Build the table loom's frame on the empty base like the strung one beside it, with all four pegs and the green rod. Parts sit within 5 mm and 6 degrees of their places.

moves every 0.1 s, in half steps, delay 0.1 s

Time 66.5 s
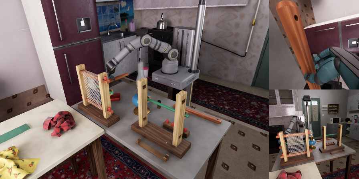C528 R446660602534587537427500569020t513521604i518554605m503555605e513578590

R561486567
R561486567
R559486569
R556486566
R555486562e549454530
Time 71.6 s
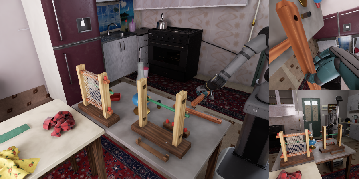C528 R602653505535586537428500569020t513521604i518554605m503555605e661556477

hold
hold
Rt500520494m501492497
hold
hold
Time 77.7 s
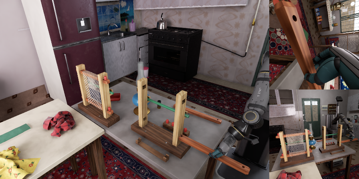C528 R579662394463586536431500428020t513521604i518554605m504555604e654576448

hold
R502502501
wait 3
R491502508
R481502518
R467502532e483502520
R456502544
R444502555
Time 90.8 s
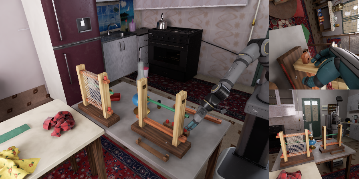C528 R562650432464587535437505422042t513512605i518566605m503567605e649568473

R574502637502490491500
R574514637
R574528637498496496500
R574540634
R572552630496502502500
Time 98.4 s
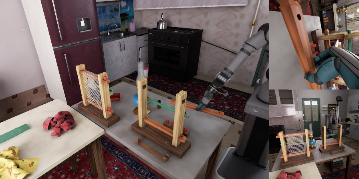C528 R586656474464586535441509420020t513522604i517555605m504555605e667553486

R466442363508496499500
R476436364506498502500
R486432365505500504500
R494428364502502507500
R504426368501504508500e517500462
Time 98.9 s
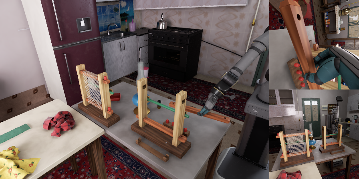C528 R580643446463584539442513419020t513522604i517555605m504555605e668553476

R513424370499504510500
R522420375498506509500
R530418378495508509500
R539416383493508508500
R544414387492510509500
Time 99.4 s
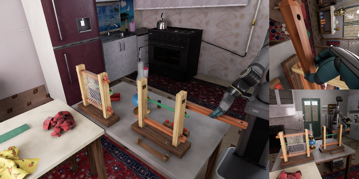C528 R584626419460583540438508422020t513522604i517555605m504555605e672553469

R543418394491510508500
R536426401491510508500
R514446417492506506500
R491464431495504503500
R468484445
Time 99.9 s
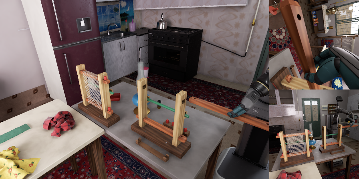C528 R591611398458583537433500426020t513522604i517555605m504555605e674554463

R459494456
R461500469
R472502478
R484502488
R491502495
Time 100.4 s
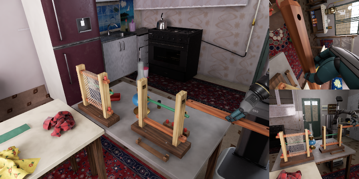C528 R584609390459583537433500426020t513522604i517555605m504555605e667560456

hold
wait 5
R500500503
hold
hold
hold
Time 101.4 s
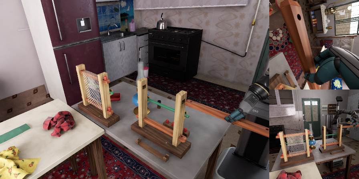C528 R583609390458583537433499426020t513522604i517555605m504555605e667561455

hold
R496504505
R493506508
R491508511
R491506511
R489504509
R489502509
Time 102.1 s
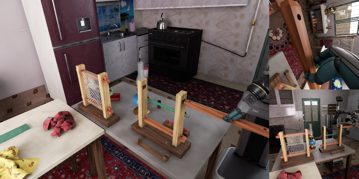C528 R582610391458583537433499426020t513522604i517555605m504555605e666560456

R489500509
R491500511t501520493i500487496m500492496
R489500512
R489502512
R488502511
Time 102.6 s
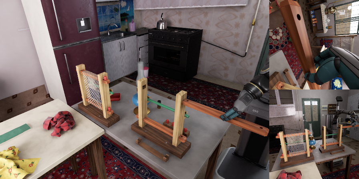C528 R580610393458583537433499426020t513522604i518555605m504555605e666560456

hold
hold
hold
R499502502
R491502511
R481502518
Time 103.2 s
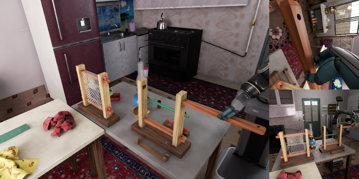C528 R579610394458583537433499426020t513522604i518555605m504555605e665561457

R468502533498502499500
R457502542
R444502555
R433502564500500497500
R427502571
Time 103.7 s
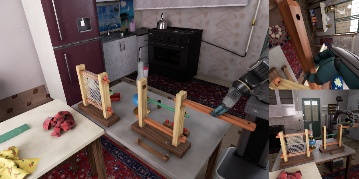C528 R572610401459584537432499426020t513522604i518555605m504555605e663561459

R424502574
R429502568
R437502559
R449500549
R460502537
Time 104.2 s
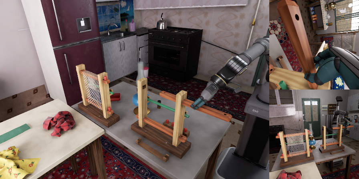C528 R557610415460584537432500426020t513522604i518555605m504555605e656564464

R472502526
R483502517
hold
hold
hold
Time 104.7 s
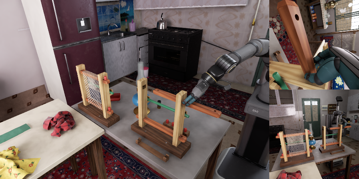C528 R551610420460584537432500426020t513522604i518555605m504555605e652566466

hold
Rt500510498i500494499m500496499
Rt501500500i500499500m500499500
Rt500499500i500501500m500501500
Rt500499500i500502500m500502500
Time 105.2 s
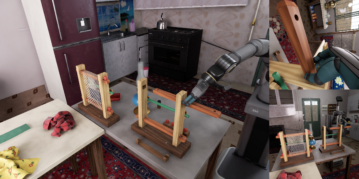C528 R551610421460584537432500426022t513521604i518555605m504556605e652566466

Rt500499500i500502500m500503500
Rt500498500i500503500m500503500
Rt500492500i500508500m500508500
Rt499491500i500511500m500510500
hold
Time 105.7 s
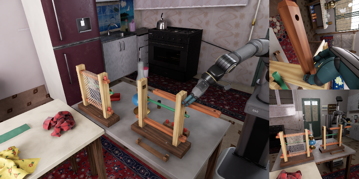C528 R552610421460584537432500426033t513516605i518562606m504562605e652566466

hold
Rt500498500
hold
R508502494
R521502479498502499500
R543502460
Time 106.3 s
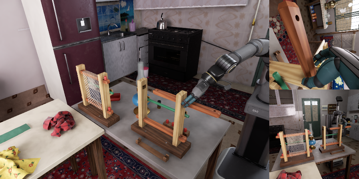C528 R552610420460584537432500426046t513510605i518569606m503568605e653566466

R560502441497502497500
R571502432497500497500
R575502427495500496500
R572502433e526486486
R563500441497500497500
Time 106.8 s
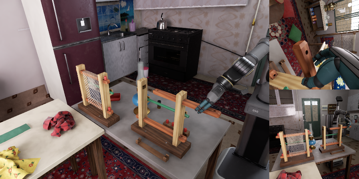C528 R565610408462586535432500427046t513510605i518569606m504568605e658563462

R548502454497500497500
R535502467
R523502480
hold
hold
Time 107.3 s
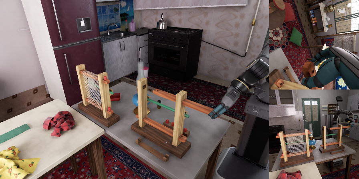C528 R574610399463587534432499427046t513510605i518569606m504568605e662561460

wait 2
Rt500506500i500495500m500495500
hold
Ri500495500m500495500
Rt500504500i500494500m500495500
Rt500504500i500494500m500495500
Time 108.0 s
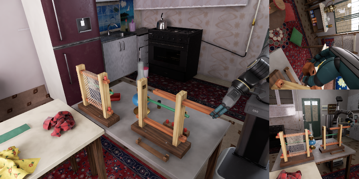C528 R574610399463587534432499427036t513515605i518564606m504564605e662561460

Rt500504500i500494500m500495500
Rt500504500i500494500m500495500
Rt500505500i500494500m500495500
Rt500505500i500494500m500495500
Rt500500499i500499500m500495500
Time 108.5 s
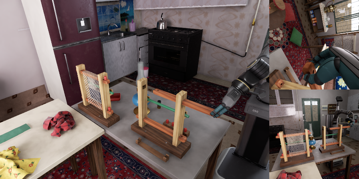C528 R574610399463587534432499427024t513519605i518556606m504557605e662561460

Rt500505499i499496499m500499499
Rt501513496i499492497m500497498
Rt502521495i499488496m500496498
Rt502521494i500487496m500494498
R496502502
R491502508
R481502515i499487495
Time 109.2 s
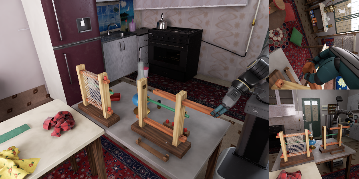C528 R574610399463587534432499427020t513521604i518554606m503555605e662561460

R475502523
R469500529
R467500532
R468502530
R472504526
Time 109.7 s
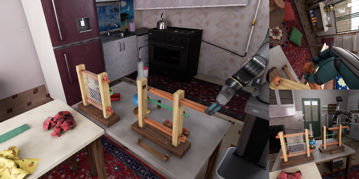C528 R569609403463587534432499427020t513521604i518554605m503555605e660562461

R477504520
R484502515
R489502509
hold
hold
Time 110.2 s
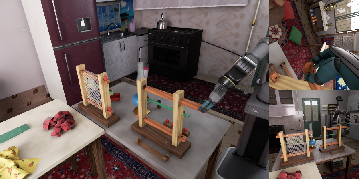C528 R565609408463587534432499427020t513521604i518554605m503555605e658563463

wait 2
R496502505500502500500
R492504506
R488504508
R486504509
R488502511
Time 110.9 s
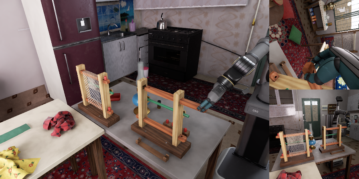C528 R564610408463587534431499427020t513521604i518554605m503555605e658563462

R488502511
R489504512
R487504512
R487504512
R488502511
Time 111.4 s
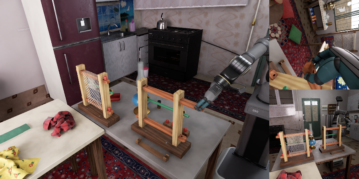C528 R561610410463587534431499427020t513521604i518554605m503555605e656564463

R489502509
R488502511
R488504511
R488504511
R492504509
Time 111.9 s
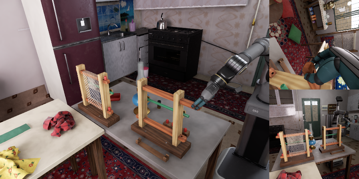C528 R559610413463587534431499427020t513521604i518554605m503555605e655565464

hold
hold
hold
R489504509
R481504518
R469504529
